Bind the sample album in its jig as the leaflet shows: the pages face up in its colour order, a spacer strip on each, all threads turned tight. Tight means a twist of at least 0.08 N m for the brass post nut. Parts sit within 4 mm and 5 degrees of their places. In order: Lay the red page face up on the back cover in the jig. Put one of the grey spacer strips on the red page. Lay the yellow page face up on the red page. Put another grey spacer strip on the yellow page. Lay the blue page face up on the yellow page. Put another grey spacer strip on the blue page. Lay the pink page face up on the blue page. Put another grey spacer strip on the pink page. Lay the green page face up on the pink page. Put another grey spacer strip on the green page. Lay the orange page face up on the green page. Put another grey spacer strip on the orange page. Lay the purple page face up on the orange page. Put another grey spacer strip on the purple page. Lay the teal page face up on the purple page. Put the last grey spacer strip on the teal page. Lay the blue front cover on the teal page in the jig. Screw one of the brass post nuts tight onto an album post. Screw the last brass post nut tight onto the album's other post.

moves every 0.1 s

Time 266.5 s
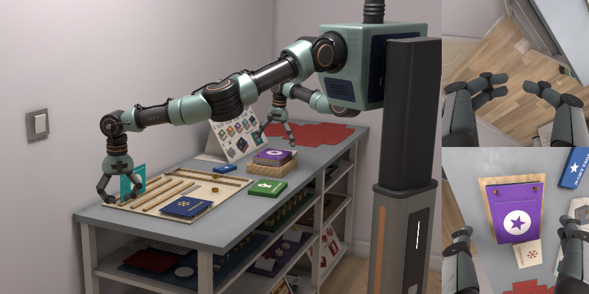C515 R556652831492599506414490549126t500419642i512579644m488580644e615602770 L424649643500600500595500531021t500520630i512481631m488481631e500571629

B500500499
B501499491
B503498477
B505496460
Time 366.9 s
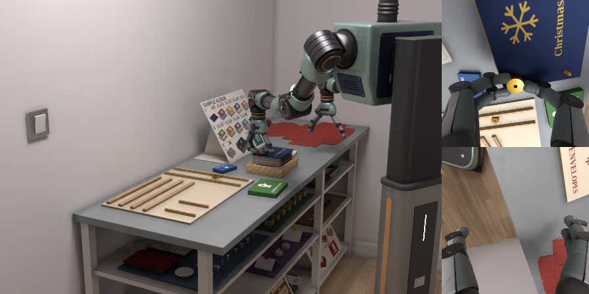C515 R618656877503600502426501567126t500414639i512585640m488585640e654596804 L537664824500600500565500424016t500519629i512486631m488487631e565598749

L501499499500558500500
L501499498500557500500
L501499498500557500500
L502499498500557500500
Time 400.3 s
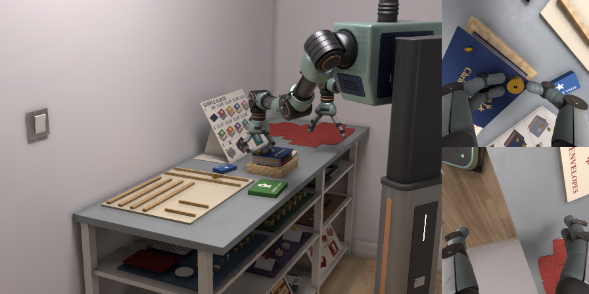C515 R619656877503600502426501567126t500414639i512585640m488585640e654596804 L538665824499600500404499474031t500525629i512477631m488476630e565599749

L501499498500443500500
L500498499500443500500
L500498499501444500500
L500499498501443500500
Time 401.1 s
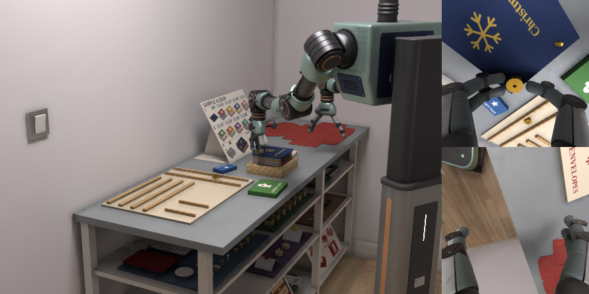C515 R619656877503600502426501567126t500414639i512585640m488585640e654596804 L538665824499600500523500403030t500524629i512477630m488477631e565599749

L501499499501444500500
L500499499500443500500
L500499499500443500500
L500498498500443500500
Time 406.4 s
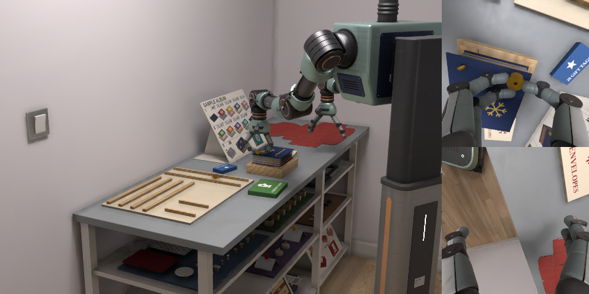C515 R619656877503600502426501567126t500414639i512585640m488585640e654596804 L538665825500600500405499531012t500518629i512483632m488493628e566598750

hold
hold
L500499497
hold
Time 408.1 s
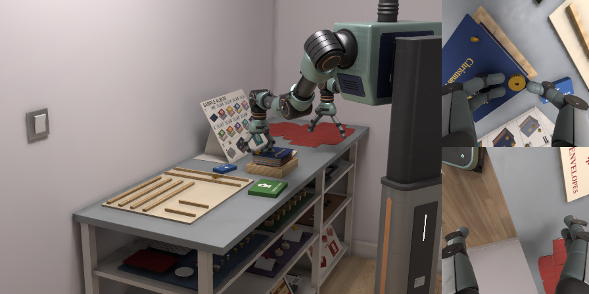C515 R619656877503600502426501567126t500414639i512585640m488585640e654596804 L538664825499600500405499469031t500525629i512476631m488478630e566598750

L500499497500502500500i500505500m500504501
L500499495500505500500i500505500m500505500
L500499495500506500500t500502500i500505500m500505500
L501499497500505500500i500505500m500505500
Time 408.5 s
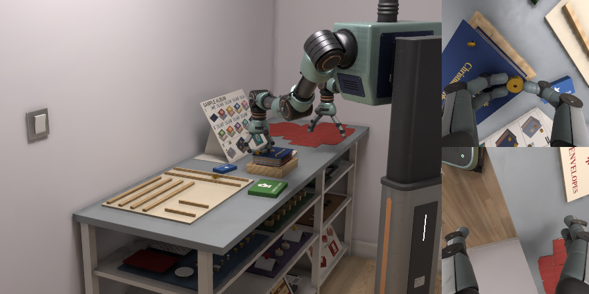C515 R618656877503600502426501567126t500414639i512585640m488585640e654596804 L538665824499600500404499474021t500520629i512481631m488482631e566599749

L501499499500505500500i500505500m500505500
L500499499500506500500i500505500m500500499
L499499498500506500500i500505500m500499500
L499498498501506500500t500497499i500501499m500502499
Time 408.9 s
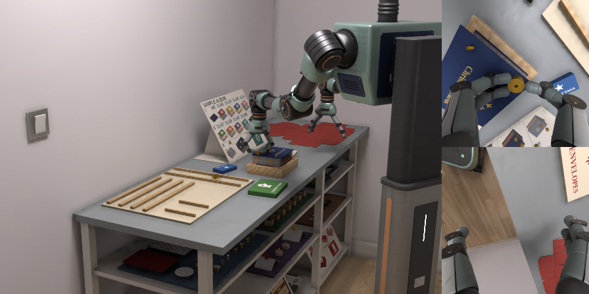C515 R619656877503600502426501567126t500414639i512585640m488585640e654596804 L538665824499600500402499482020t500523629i512486631m488484631e566599749

L499498498501511500500t500493497i500504497m500506498
L499499499500516500500t500489495i500507495m500509496
L500499499500518501500t500490495i500508495m500509495
L500499498500518501500t500490496i500509496m500510496
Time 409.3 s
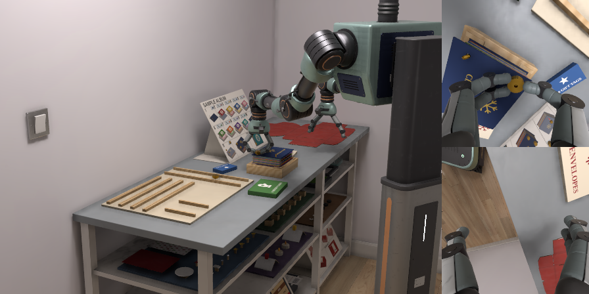C515 R619656877503600502426501567126t500414639i512585640m488585640e654596804 L538664824499600501400499502017t500520628i512486631m488485631e566599749

L500499498500518500500
L500499499500518500500
L500500499500514500500
L500500498499509500500
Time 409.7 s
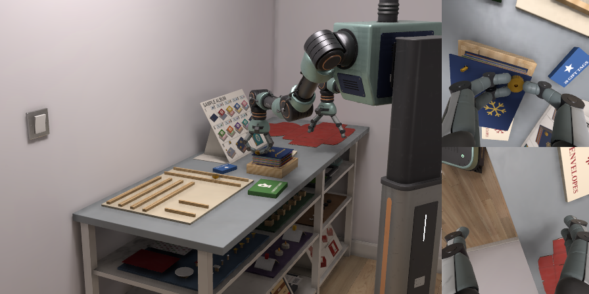C515 R619656877503600502426501567126t500414639i512585640m488585640e654596804 L538664824499600501403499524017t500520629i512485631m488486631e566599749

L500500498499507500500
L500500498500507500500
L500500498500506500500
L500500498500507500500i500511494m500508494
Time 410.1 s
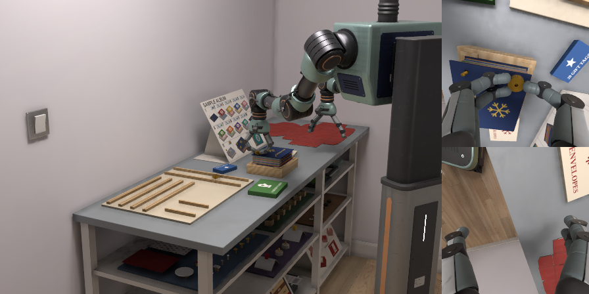C515 R619656877503600502426501567126t500414639i512585640m488585640e654596804 L538664824499600500406499534017t500520629i512485631m488487631e566599749

L500500498500511500500
L499500497500515500500
L499500497500513500500
L499500497500509500500
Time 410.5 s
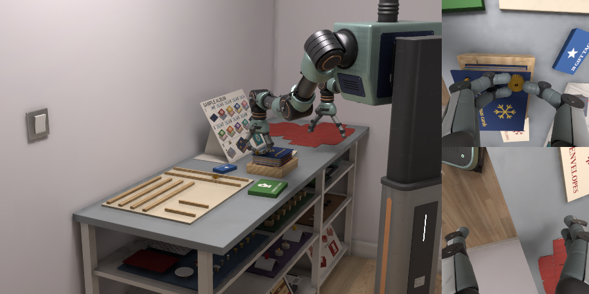C515 R619656877503600502426501567126t500414639i512585640m488585640e654596804 L538664824499600500414499550016t500519629i512485631m488487630e566599749

L499500497500507500500
L500499498500499500500
L500499498500496500500
hold
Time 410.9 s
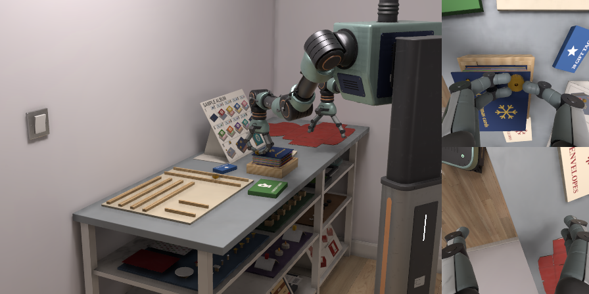C515 R619656877503600502426501567126t500414639i512585640m488585640e654596804 L538664824499600500414499552016t500520629i512485631m488487630e566599749

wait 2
L500498498t500493497i500508496m500505497
Lt500498499i500502499m500502499
L500497498t500501500i500499500m500499500
L500495498t500503500i500498500m500498500
L500488498t500504500i500496500m500496500
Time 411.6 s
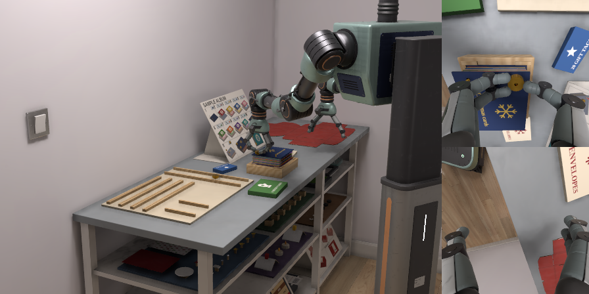C515 R619656877503600502426501567126t500414639i512585640m488585640e654596804 L538664824499600500414499551018t500520629i512485632m488486631e566599749

L500482498500499500500t500505500i500494500m500494500
L496485496500493500500t500506500i500491499m500490500
L491492493500487500500t500503500
L487499491500482499500
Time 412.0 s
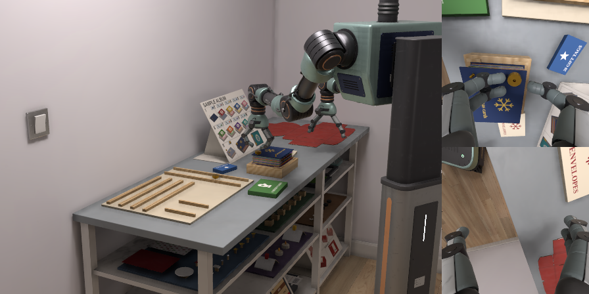C515 R619656877503600502426501567126t500414639i512585640m488585640e654596804 L536658823499600500410499543033t500527629i512476631m488477631e566600748

L486503491500480499500t500500501
L486505490500480499500m500499500
L487506490500480500500
L487505490499480500500
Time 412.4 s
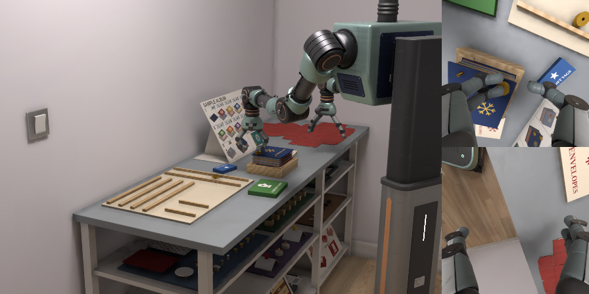C515 R618656877503600502426501567126t500414639i512585640m488585640e654596804 L531660820500600500402500519035t500527630i512475631m488475631e562601746

L487505490499481500500
L487504490500481499500
L487505490500480500500
L487504490500480500500
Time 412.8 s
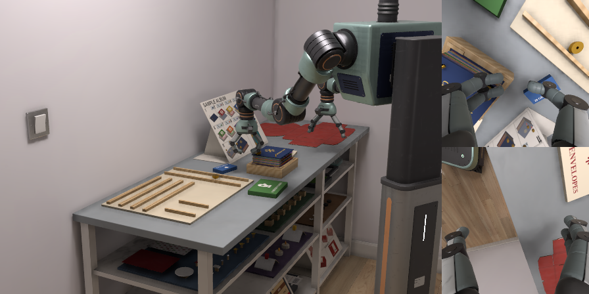C515 R619656877503600502426501567126t500414639i512585640m488585640e654596804 L525663816501600499401501487035t500527630i512474631m488475631e558602744

L487505489500480500500
L486504489500480500500
L487504490499481500500
L487504489499480500500
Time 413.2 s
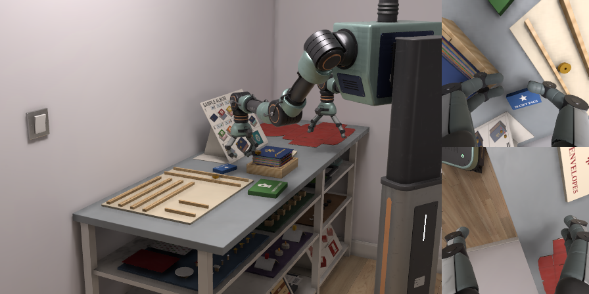C515 R619656876503600502426501567126t500414639i512585640m488585640e654596804 L519665812501600499409501459035t500527630i512474631m488475631e555603741

L487503489500480500500
L487503489500481500500
L487503489500481500500
L487503489500480500500
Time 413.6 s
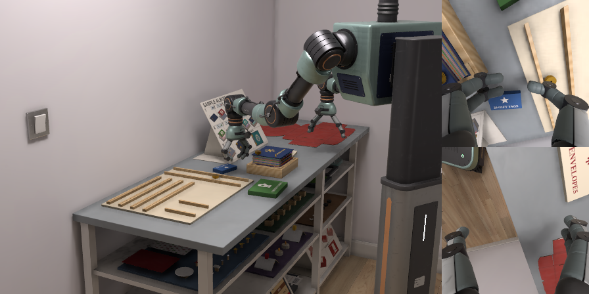C515 R619656877503600502426501567126t500414639i512585640m488585640e654596804 L514667809501600499422500438035t500527630i512474631m488475631e551604739

L487503489500480500500
L488503489500480500500
L487503488499480500500
L487502488499480500500
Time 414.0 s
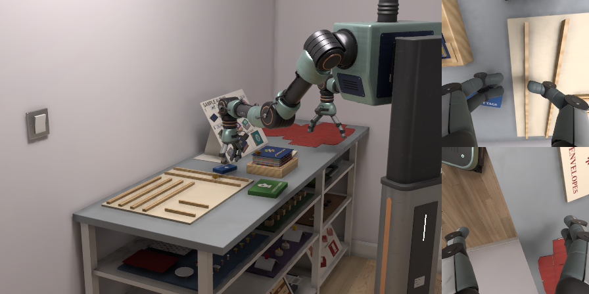C515 R618656877503600502426501567126t500414639i512585640m488585640e654596804 L508669804502600499443500418035t500527630i512474631m488475631e548604736

L487501488500480500500
L488502488500480500500
L488502488500480500500
L487502488500480501500
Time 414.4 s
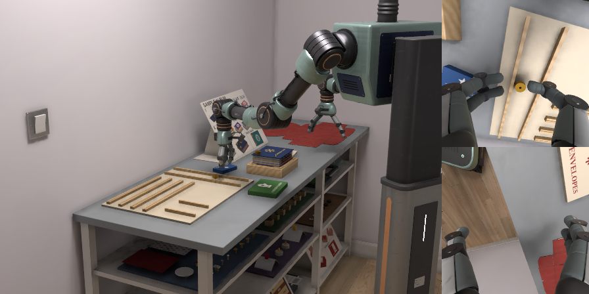C515 R618656876503600502426501567126t500414639i512585640m488585640e654596804 L503670800502600499469500405035t500527630i512474631m488475631e545604733

L488502488500480501500
L488501488500481500500
L488500488499480500500
L487500488499480500500
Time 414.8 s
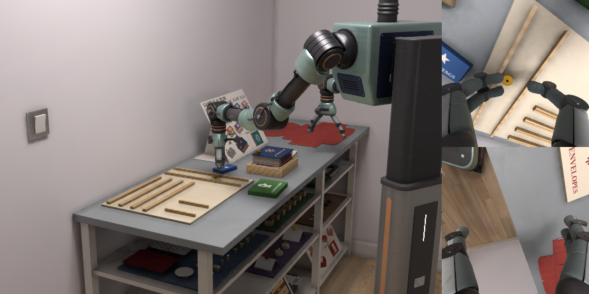C515 R618656876503600502426501567126t500414639i512585640m488585640e654596804 L497671795502600499501499400035t500527630i512474631m488475631e541605730

L487501488500480500500
L488501488500480500500
L488500487500480501500
L488500488500481501500
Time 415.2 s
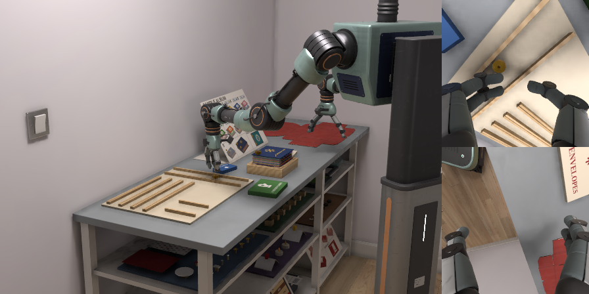C515 R618656876503600502426501567126t500414639i512585640m488585640e654596804 L491672790502600499530498405035t500527630i512474631m488475631e538604727

L488500487500481501500
L489500487500480500500
L488500487500480500500
L488499488500480500500
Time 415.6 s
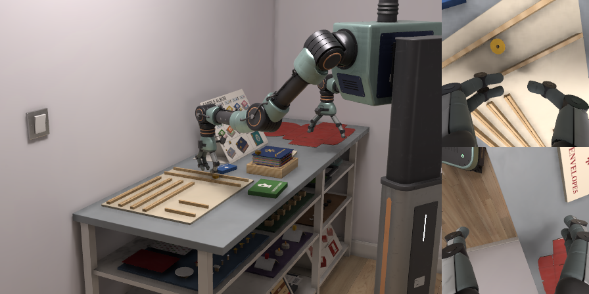C515 R618656876503600502426501567126t500414639i512585640m488585640e654596804 L486672786502600499552499415035t500527630i512474631m488475631e535604724

L489499488500480501500
L489499487500480501500
L489499487500480500500
L488498487500481500500
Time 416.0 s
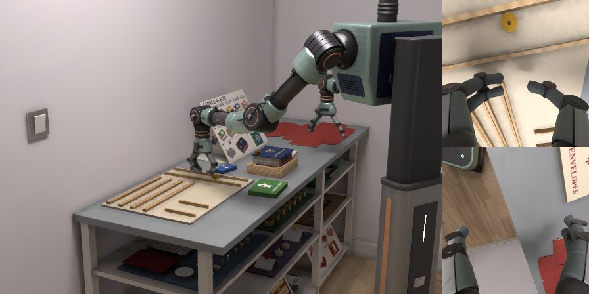C515 R618656876503600502426501567126t500414639i512585640m488585640e654596804 L481672780501600500577499436035t500527630i512474631m488475631e532604721

L488497487500481501500
L488497487500480501500
L489498488500480501500
L490498488500481500500
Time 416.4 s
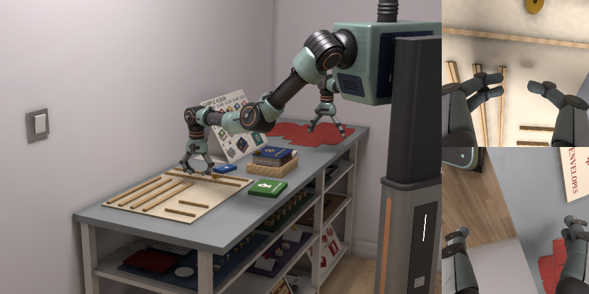C515 R618656876503600502426501567126t500414639i512585640m488585640e654596804 L475672776500600500592499460035t500527630i512474631m488475631e530603718

L491498488500483500500
L493497491500487500500
L496498494500491501500
L498498497
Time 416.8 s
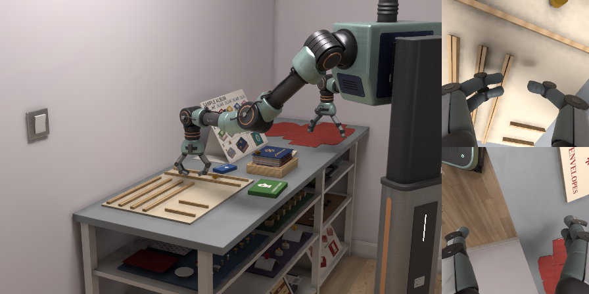C515 R618656876503600502426501567126t500414639i512585640m488585640e654596804 L472672772501600500598499478035t500527630i512474631m488475631e528602716

hold
hold
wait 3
L503499500
hold
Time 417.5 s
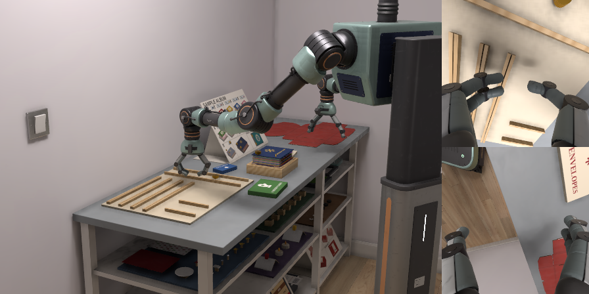C515 R618656876503600502426501567126t500414639i512585640m488585640e654596804 L472672772500600500598500480035t500527630i512474631m488475631e528603716

hold
hold
B500498496
B499493482
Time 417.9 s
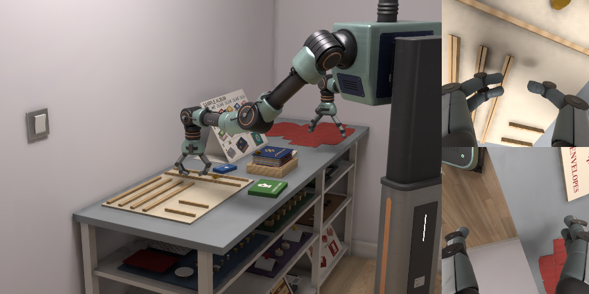C515 R619656876503600502426501568126t500414639i512585640m488585640e654596804 L472672773500600500598500480035t500527630i512474631m488475631e528603716

L502498500 B497486465
B496481452
B496480451
B497484461
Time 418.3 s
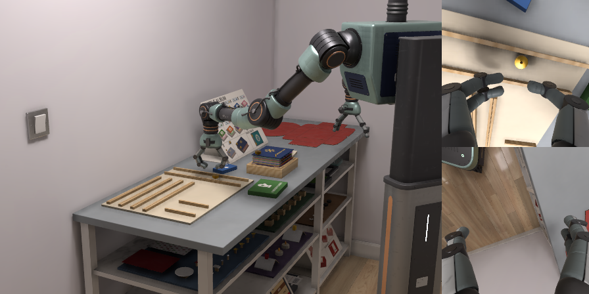C515 R647656880504600502435501576126t500414639i512585640m488585640e673596804 L489672795500600500595500468035t500527630i512474631m488475631e537603731

B498492479
hold
hold
hold
